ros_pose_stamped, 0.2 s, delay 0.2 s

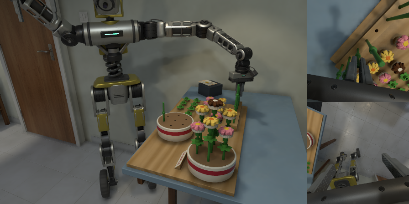R 401 -268 552, 0 0 -100, 0 -100 0, 110. L 383 615 132, 0 0 -100, -10 -99 0, 7. Base. Camera 1354 -16 572, -90 16 -40, 19 98 -4
right_pose: {position: {x: 0.4012, y: -0.2683, z: 0.5517}, orientation: {x: -1.000, y: 0.000, z: 0.000, w: 0.000}}
right_gripper: {position: 0.1100}
left_pose: {position: {x: 0.3834, y: 0.6149, z: 0.1321}, orientation: {x: 0.999, y: -0.051, z: -0.001, w: 0.002}}
left_gripper: {position: 0.0069}
base: {forward: 0.0000, left: 0.0000, turn_left: 0.000}

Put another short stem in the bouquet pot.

left_pose: {position: {x: 0.3836, y: 0.6149, z: 0.1818}, orientation: {x: 0.999, y: -0.051, z: 0.000, w: 0.002}}
left_gripper: {position: 0.0056}
